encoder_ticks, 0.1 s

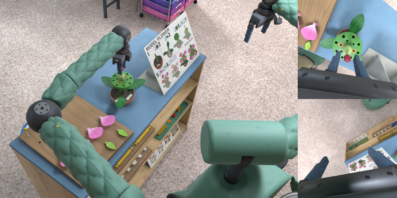R joints 37 102 -12 112 -70 110 -160, 493 -650 429, 0 0 -100, 0 100 0, 110. L joints 98 14 -91 83 97 -91 -75, 817 -128 232, 0 0 -100, 57 -82 0, 36. Torso joints 616. Camera -77 450 1293, 48 -42 -77, -60 -80 5
2474,3212,1912,3323,1247,3295,230,110,3162,2203,1011,2996,3153,1010,1191,36,616

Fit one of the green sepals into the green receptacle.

2474,3211,1913,3323,1247,3295,230,110,3196,2208,1031,2995,3184,977,1186,30,616
